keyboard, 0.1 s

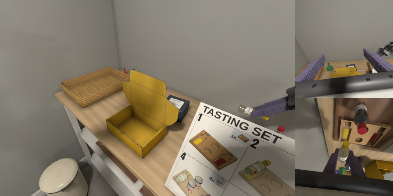R 457 371 445, -47 77 43, -67 0 -74, 32. L -133 -93 296, 58 27 77, 80 -3 -60, 128. Base. Camera 499, 0 56 83, 100 0 0

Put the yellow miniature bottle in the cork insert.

R> x6
